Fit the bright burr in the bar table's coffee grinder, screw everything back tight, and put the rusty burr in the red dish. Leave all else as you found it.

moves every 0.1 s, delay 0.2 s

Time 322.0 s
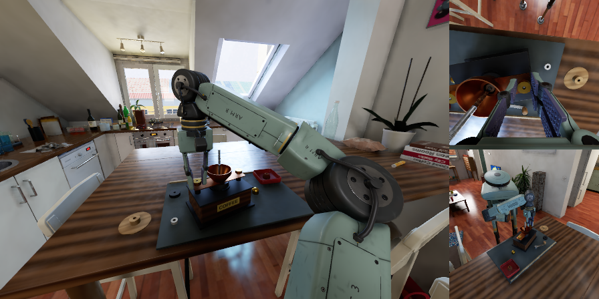C518 R480554346499600501404499474025e548535302 E513519

R497500501500556501493e498501502
R497501501500557501504e499501502
R498501502500556501500e499501502
R498501502499557501500e499501502
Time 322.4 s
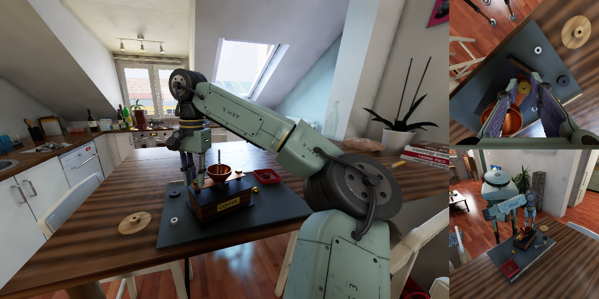C518 R478554346499600501415499553025e547534302 E513519

R499501502500557502500e500501501
R499501502500556502500e500501501
R500501503499558501500e500502501
R501501502499557501500e500501501
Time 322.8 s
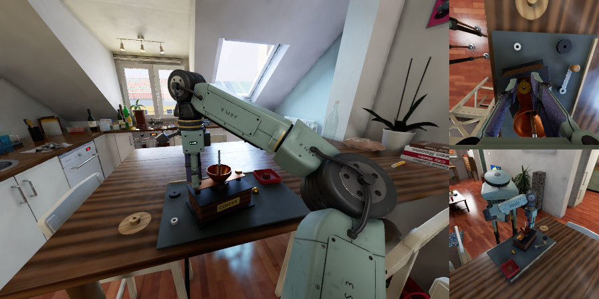C518 R478554347499600501482499598025e546534303 E513519

R501501502499557501500e501501501
R501501502499554501500e501501500
R501501501499544501500e501502500
R501501501499528501510e502503501
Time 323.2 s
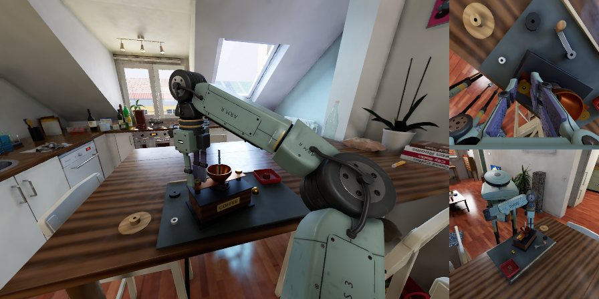C518 R478554348499600502561499579025e546534303 E513519

R500501500499506501507
R499501500500484501500
R497500500500464500500e498510509
R496500499500450500500e497506507
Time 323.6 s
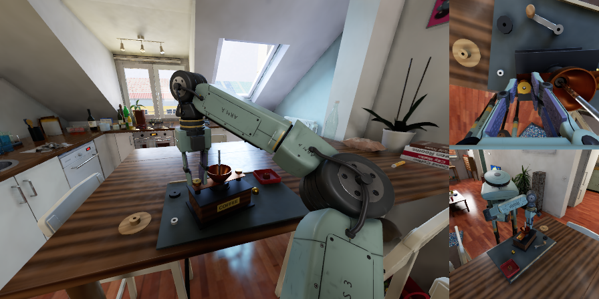C518 R478555348499600501588500548030e546535304 E513519

R495500498500445500500e498502503
R496499496501445500500e499499501
R497499495501443499500e500499499
R499500495501444499500e501500499
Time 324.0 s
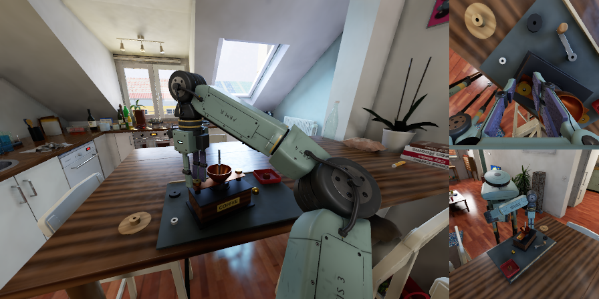C518 R477555348499600501541500591032e545537306 E513519

R501500494500444499500e502501498
R502500494500443499500e504500497
R504500496501443500500e505500497
R505500498501444500500e505500497
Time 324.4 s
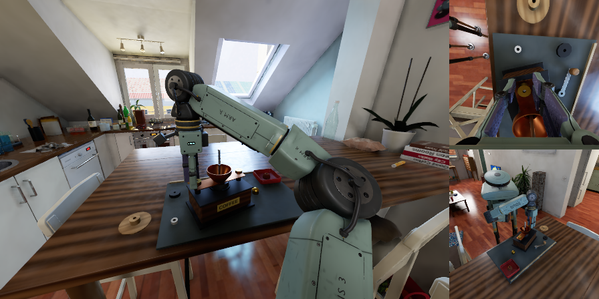C518 R476554346499600501460499591032e546537306 E513519

R506500499500444499500e504500497
R505500501500444499500e502499498
R504500503501443499500e502500498
R503500504501446499500e501500499
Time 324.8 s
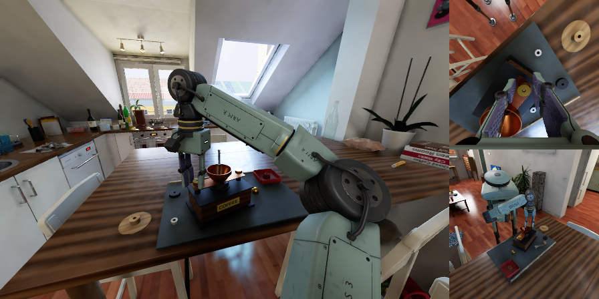C518 R478554344499600501405498531032e548537305 E513519

R502500503501457499500e501500499
R502500501500471500500e501500499
R501500500500484500500
hold
